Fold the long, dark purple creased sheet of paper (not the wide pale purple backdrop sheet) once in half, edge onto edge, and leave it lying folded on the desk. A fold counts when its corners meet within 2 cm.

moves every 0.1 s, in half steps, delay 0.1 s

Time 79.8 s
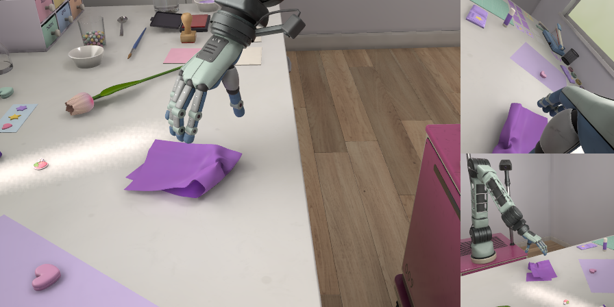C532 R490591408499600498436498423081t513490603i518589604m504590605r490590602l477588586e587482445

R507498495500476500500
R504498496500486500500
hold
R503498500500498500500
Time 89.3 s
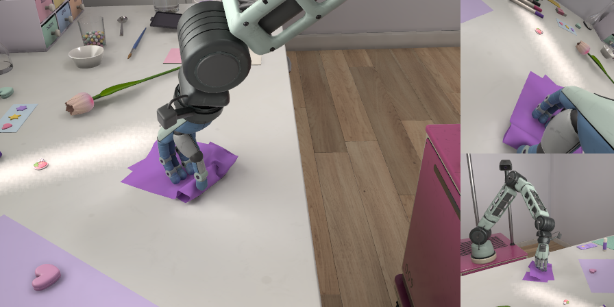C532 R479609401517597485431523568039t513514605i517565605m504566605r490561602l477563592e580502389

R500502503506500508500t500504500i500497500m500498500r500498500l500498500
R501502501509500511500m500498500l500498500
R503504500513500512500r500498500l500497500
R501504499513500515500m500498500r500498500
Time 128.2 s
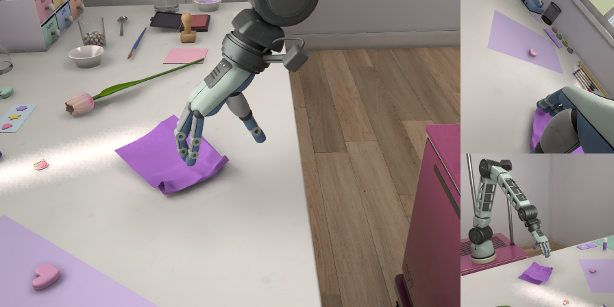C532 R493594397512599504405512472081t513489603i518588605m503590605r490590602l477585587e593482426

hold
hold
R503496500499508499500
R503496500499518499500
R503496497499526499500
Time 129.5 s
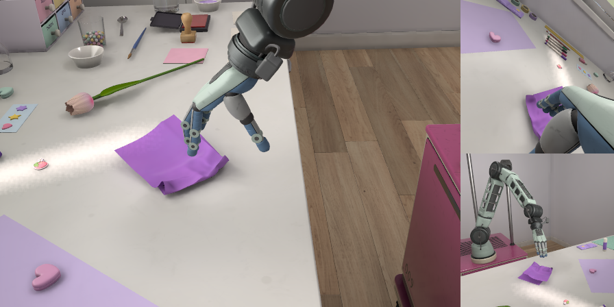C532 R494593396513599493406515530081t513489603i518588605m503590605r490590602l477585587e601487404

R504496498499538499500
R504496498499538499500
R506496497497538500500
R506496497497536500500
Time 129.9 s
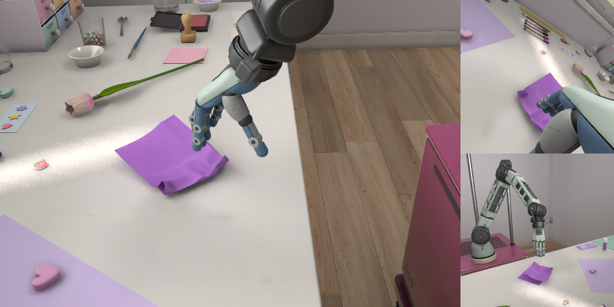C532 R494593396511599488418516556081t513489603i518588605m503590605r490590602l477585587e603491394

R504494498497536500500
R504494498499538499500
R504496498499536499500
R504498498500528500500
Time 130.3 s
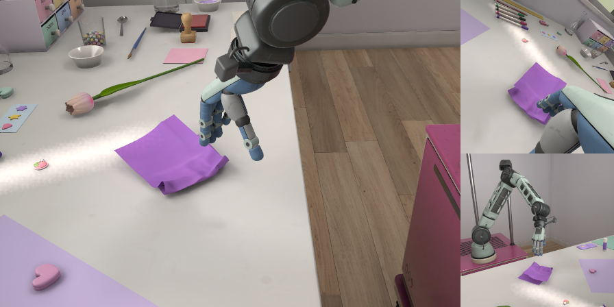C532 R495592395508598483438518576081t513489603i518588605m503590605r490590602l477585587e604496385

R503496500499518501500
R503496500499510501500
R501498501
hold
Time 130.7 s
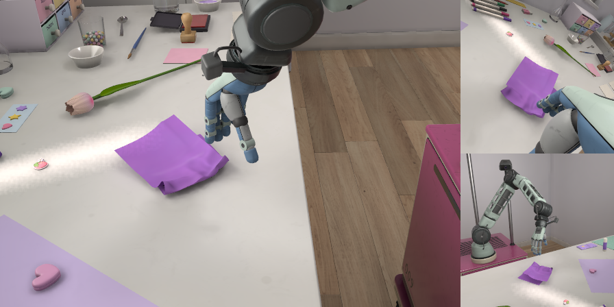C532 R495592395505598482447518583081t513489603i518588605m503590605r490590602l477585587e605498383

hold
R502498507501504499500t500504501i500496501m500496500r500495500l500499501
R501498514500510497500m500495500
R497498524498518496500t500504501i500497500r500495500
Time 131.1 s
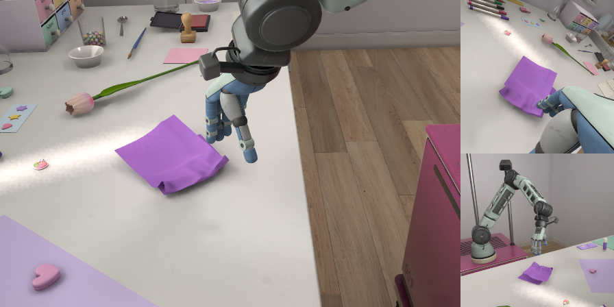C532 R495592396505598482451518585080t513492604i517582606m503587605r490586602l477584588e604498382

R494498533500522494500t500504501i500504499m500501500
R492498539498526493500t500506501i500503499m500501500
R489500544497526492500t500501501i500504499m501500500
R486502550497524492500t500504501m500498500
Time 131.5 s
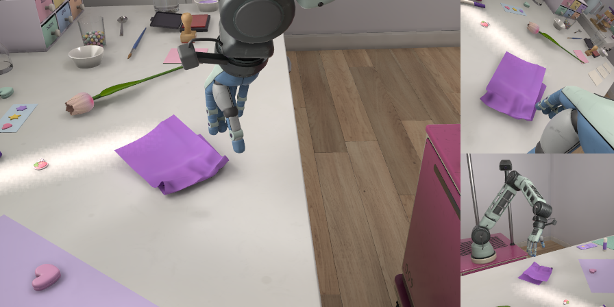C532 R493592404507598479468522592075t513497605i517584606m503586605r490584602l477584588e597500381

R487502553495520493500m500498500
R485508552495516493500
R482514549494512492500m500499500
R485516540494508495500
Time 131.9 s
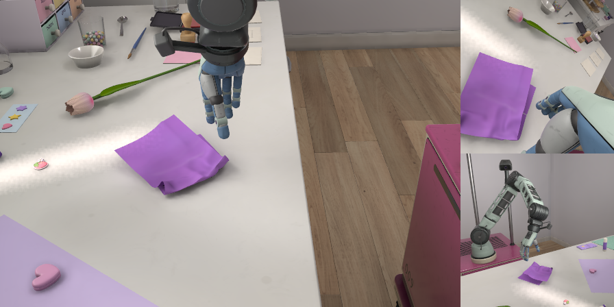C532 R489594415510596475482527595073t513499606i517585606m503584605r490584602l477584588e587502384

R489516533494504497500
R494520519494502497500
R499524507494500497500
R501528501
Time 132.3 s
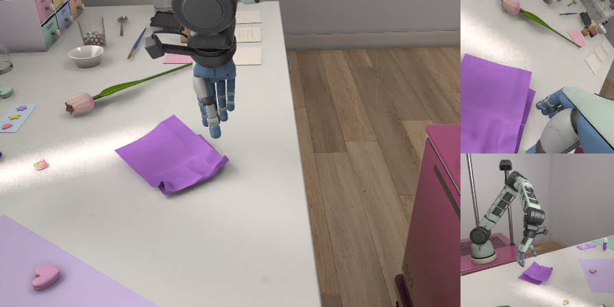C532 R488599420511595470484531594072t513500606i517585606m503584605r490584602l477584588e582503387

R501528501497500500500
R501526501
R501520501e494512489
R503516500503500503500
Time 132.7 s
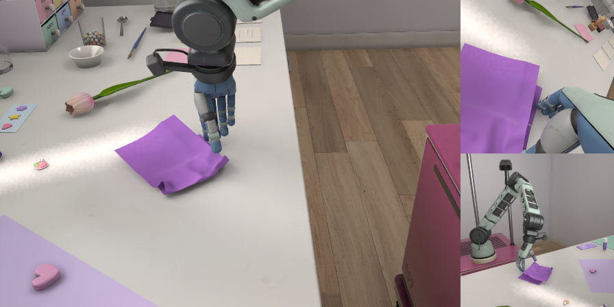C532 R488605420511594469484533593072t513500606i517585606m503584605r490584602l477584588e579505386

R503512500506500503500
R503506497507500501500
R501502499509500502500
R501502499507500501500r500497500l500498501
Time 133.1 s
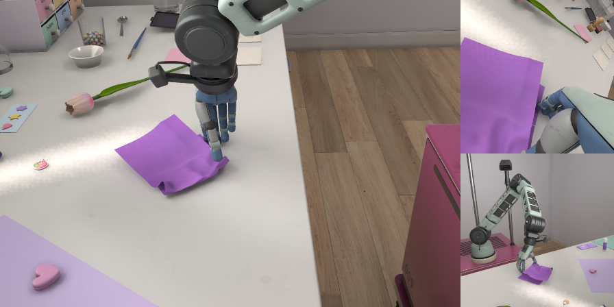C532 R488608420510596474484527595072t513500606i517585606m503584605r490584602l477584588e580507382

R501500499504500501500
Rl500498501
R503500500500500500500
hold
hold
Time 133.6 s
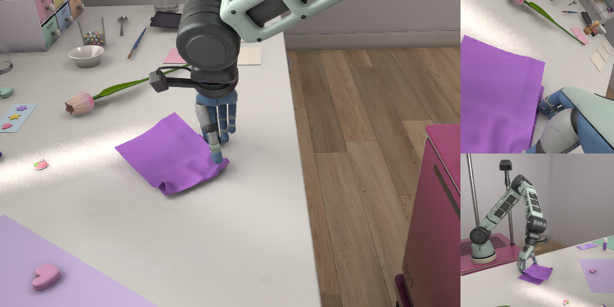C532 R488608420510597476484525595072t513500606i517585606m504584605r490581602l477582589e580508380

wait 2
R503500497504498501500
R505504494511496502500t500497499i500501500m500502500r500502500l500502499
R507506493516494504500t500492498i500503499m500504500r500506500l500505498
R507506493516494504500t500490498i500504499m500505500r500508500l500506497
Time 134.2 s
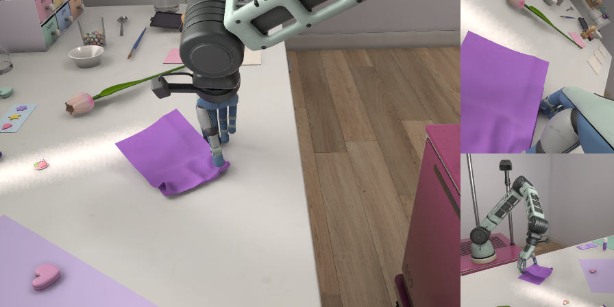C532 R488609419509598484481517597076t513497605i517586605m504585605r490584602l477583588e582511375

R507508495516492504500i500504499m500505500
R507508498516492504500m500505500
R507508498516494504500m500506500
R504506498513496504500m500506500
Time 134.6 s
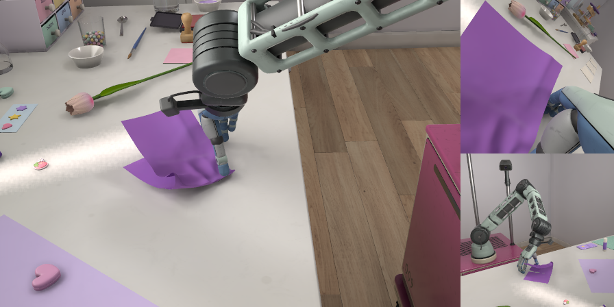C532 R489610418507600497475504597081t513490603i517588604m504588605r490589602l477588586e586517368

R503506500509496502500
R504504501504496501500
R504502501501498501500m500501500
hold
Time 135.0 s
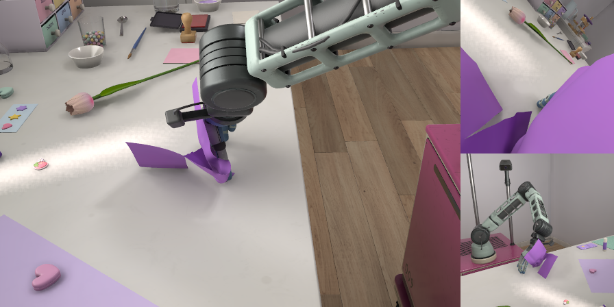C532 R489611418505600502473499596081t513489603i517588605m504592605r490589602l477588586e587519365

Rm499500500
hold
R501500501m499499500
hold
Rt500501500m499498500
R501498501496500499500
R501496501491500498500m500498500
R503494503490500496500t500501500m500497500
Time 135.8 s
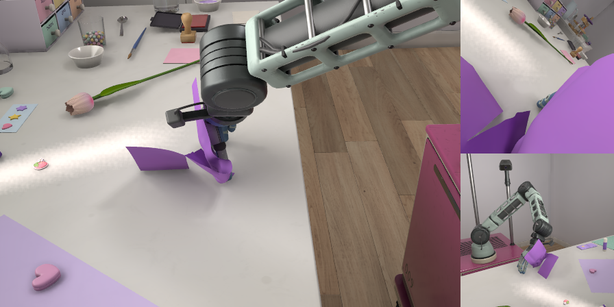C532 R489611418506600500473501596081t513490603i517588605m503592605r490589602l477588586e587517367

R503494503490500496500
R500494503489500498500t500499501
R500492503489500498500t500499500m500497501
R500494503489500498500
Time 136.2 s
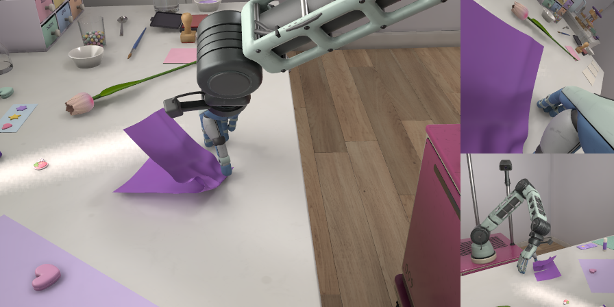C532 R489610418508599492473509596081t513489603i517588605m503590604r490589602l477588586e585513372

R502494504487500496500m501499501
R502492504487500496500
R502492504487500496500
R500492503487500496500
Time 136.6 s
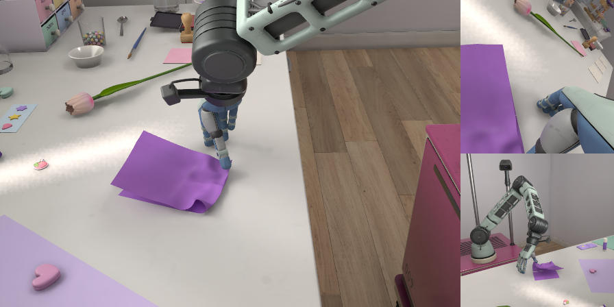C532 R489608419510598484473518595081t513489603i517588605m503589605r490589602l477588586e583508379

R500488503486500495500m500501500
R500484506487500496500
R502482504490500499500
R501488501
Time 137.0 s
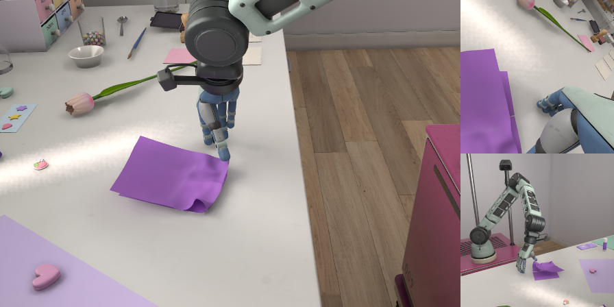C532 R489606419513596475474528592081t513489603i517588605m504589605r490589602l477588586e582503385

hold
hold
hold
R506488500500496500500
R510474498499488501500
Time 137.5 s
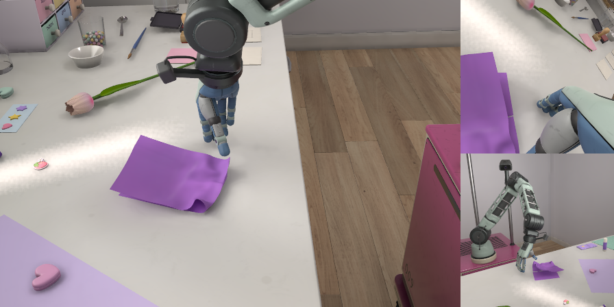C532 R489605419513595473474529592081t513489603i517588605m504589605r490589602l477588586e583503386

R517460496499478504500
R522450493500470506500
R525460488500466506500
R525472485500466506500
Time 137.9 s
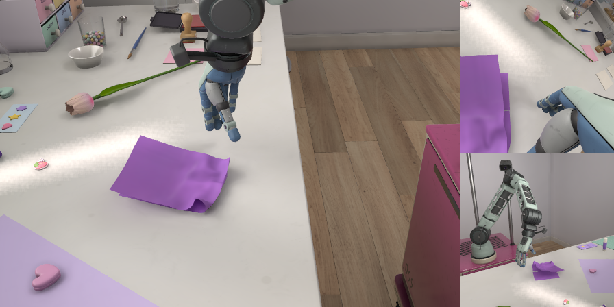C532 R493597418515596476456529585081t513489603i517588605m504589605r490589602l477588586e592494394

R525484482500466506500
R525486476502464507500
R526490472502466507500
R526492469500466506500
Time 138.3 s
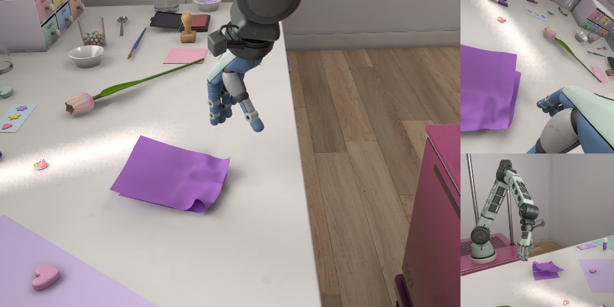C532 R498593413516597481434525570081t513489603i517588605m504589605r490589602l477588586e601488401

R524492465500466506500
R525492461499466507500
R527494456500466508500
R524496457502466507500
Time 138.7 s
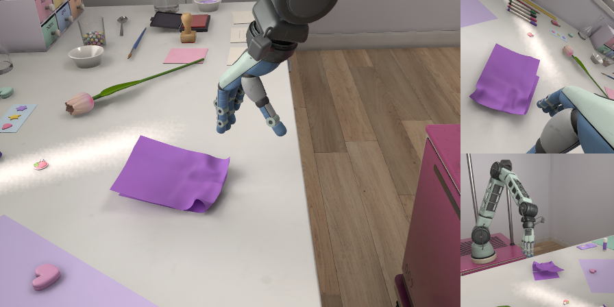C532 R503592405516598485417521551081t513489603i517588605m504589605r490589602l477588586e608484409

R518496462500474506500
R513496477499484504500
R508498488499492501500
hold
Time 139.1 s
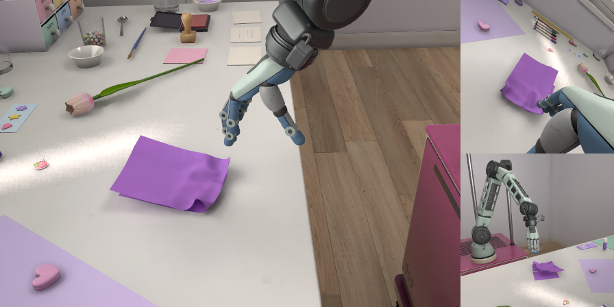C532 R506592398515598489408518536081t513489603i517588605m504589605r490589602l477588586e610483412

R500498500500500500500
hold
hold
hold
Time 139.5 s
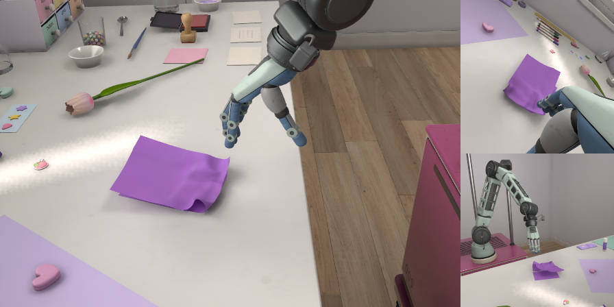C532 R506592398515598489408518535081t513489603i517588605m504589605r490589602l477588586e610483412

R496498504500494500500t500510502i500492501m500492500r500491500l500494503
R489498509500488500500t500514502i500488501m500488500r500488500l500491505
R478498515500482500500i500489500m500489500r500488500
R471500520501476501500t500507500m500489500r500488500l500493503
R470500521501472501500t500504500i500494499m500488500r500489500l500491502
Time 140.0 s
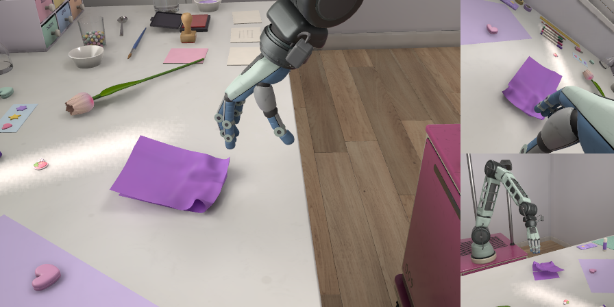C532 R502592400516598491405518525063t513501605i517575606m504578605r490577602l477579590e605482416

R470502518501470501500t500502499i500496500m500490500r500495500l500492501
R472504515500472500500t500502498i500495500m500495500r500496500l500494500
R475504512500472500500t500507499i500495500m500498500l500497500
R478504509501472501500t500502500
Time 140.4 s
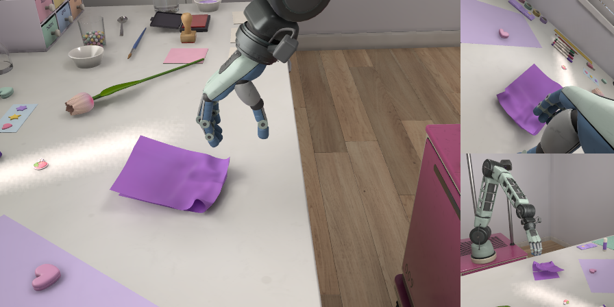C532 R496593404517598495402518504051t513506605i517570605m504568606r490569602l477570591e597482422

R476506508501472501500t500504500
R478508504500472500500m500498500
R480510504500472500500t500505500i500498500
R482516502500470500500t500501500i500499500m500499500
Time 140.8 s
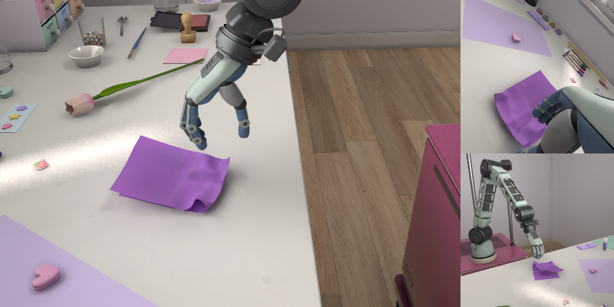C532 R490595406518598500403517483044t513510605i517567605m504566606r490568602l477569592e590483427

R484520499499472501500t500501500m500501500
R487522499499476501500
R490522499500480500500
R496522499499488501500
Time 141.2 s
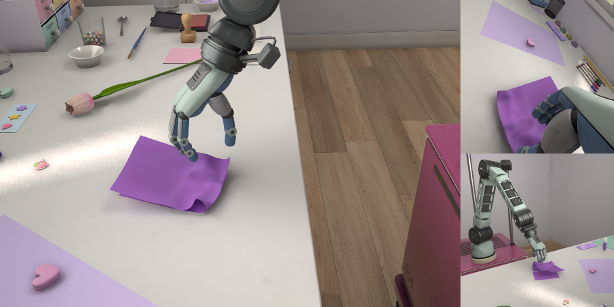C532 R487600406517599503408517464042t513512605i517566605m504567606r490568602l477569592e582485431

R501522501
R503520500497500506500
R503518500496500510500
R503516500495500512500
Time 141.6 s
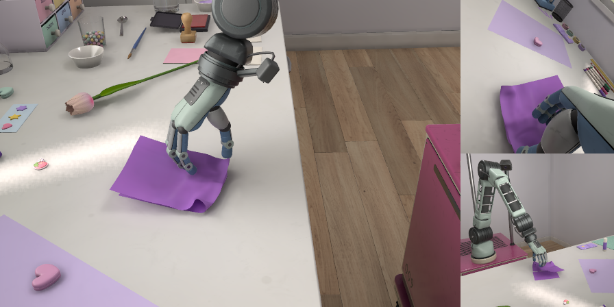C532 R486605406514599502409514460042t513512605i517566605m504567606r490568602l477569592e579486433

R503514500495500512500
R503514500495500512500
R504512501495500512500
R501508501495500509500
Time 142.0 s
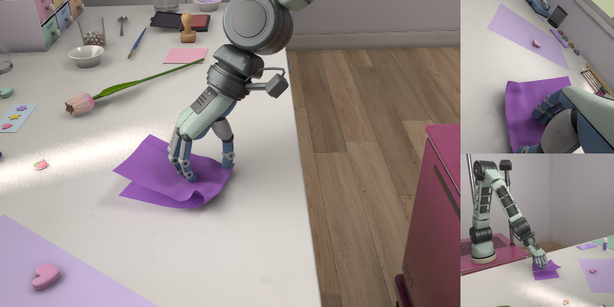C532 R486609406505600499408504460042t513512605i517566605m504567606r490568602l477569592e576486443

R501506501497500506500t499500500
R503504500499500504500
Ri501501500
hold
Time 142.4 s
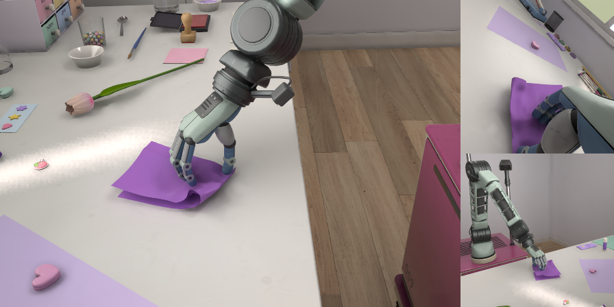C532 R486610406501600497408500460042t513512605i517566605m504567605r490568602l477569592e574487450

hold
R501500499
hold
Ri500501500m500501500l500501500
R501496499t499497499i500504500m500503500r500502500l500503500
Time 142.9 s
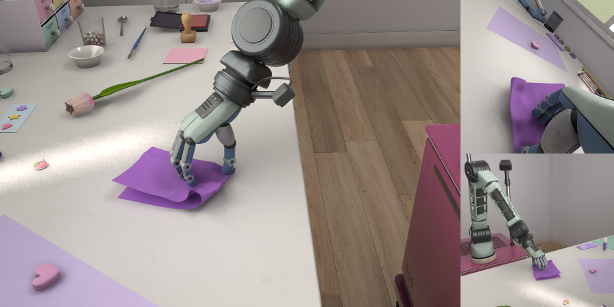C532 R486610406501600497408500460043t513512605i518567605m504567605r490568602l477569592e574487450

R501486499
R503476497500500497500
R503468497501502496500t500499500
R504464496501504496500i500499500
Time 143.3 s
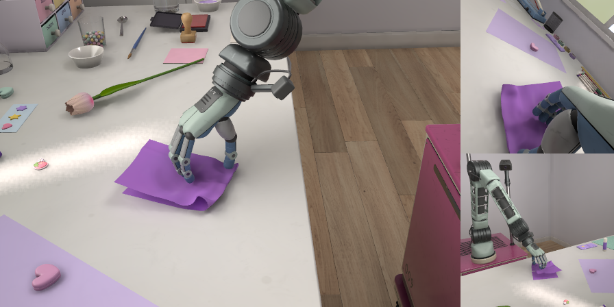C532 R486606406503600497408502461049t512509604i518570605m504570605r490569602l477572592e578485443

R508468494503512494500t501500501
R512476492503520494500
R515478489503524494500
R517480491503528494500e536496446
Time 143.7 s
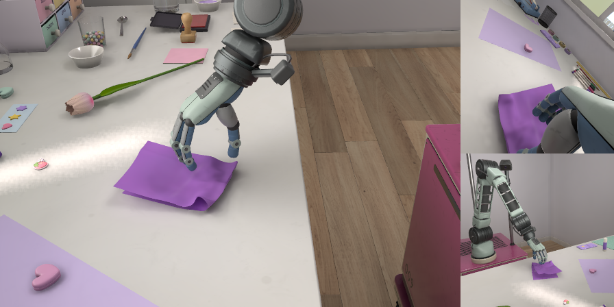C532 R489601404507600497404506473048t513509605i518569605m504570605r490570602l477572592e587483430

R518484489503530494500e535498450
R517484491501534493500e533500449
R518482489501536493500e535502450
R521482489501538493500
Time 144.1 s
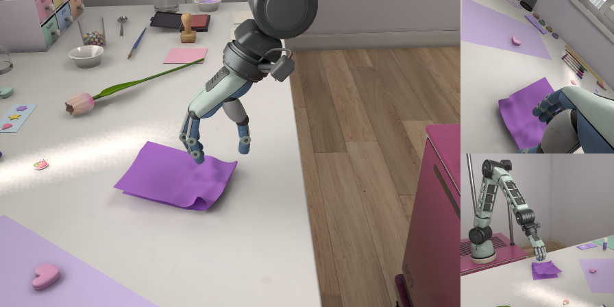C532 R492598402511599496401511497048t513509605i518569605m504570605r490570602l477572592e594483420

R524482489500538494500
R522484491500538494500
R522486491500540494500
R521488492500534494500
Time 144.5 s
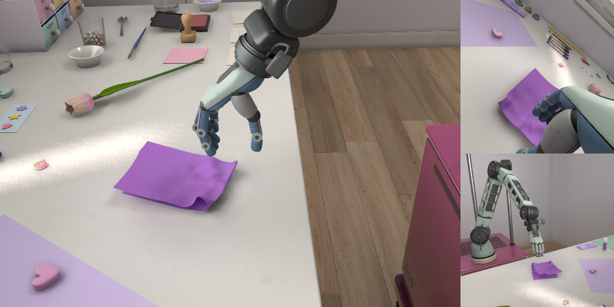C532 R497594400514599492405516526048t513509605i518569605m504570605r490570602l477572592e602485409

R515492495500524497500
R510494498499516499500
hold
hold
